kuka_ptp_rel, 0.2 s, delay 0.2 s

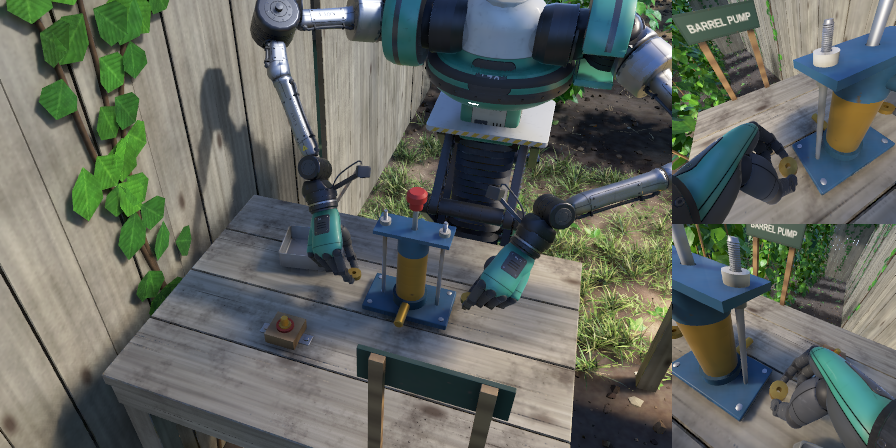R joints -66 127 35 106 40 -9 95, 503 -179 51, -6 41 -91, 99 14 0, 13, tips 15 27 124, 15 65 125, 6 45 63, -10 43 56, -22 42 51. L joints 65 51 -84 107 -136 40 -109, 497 60 53, -7 -42 -90, -99 14 2, 14, tips 15 -27 124, 16 -66 125, 6 -45 62, -10 -42 56, -22 -42 51. Torso joints 266. Base. Camera 1279 115 833, -72 -30 -62, -36 93 -3

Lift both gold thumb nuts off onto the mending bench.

R: PTP_REL {A1 0.39, A2 3.46, A3 -3.58, A4 -1.22, A5 -27.49, A6 -0.20, A7 30.00}
R: GRIP(0.0)
L: PTP_REL {A1 -0.94, A2 -0.64, A3 -0.30, A4 -1.41, A5 -1.00, A6 -1.17, A7 0.12}
L: GRIP(0.0)
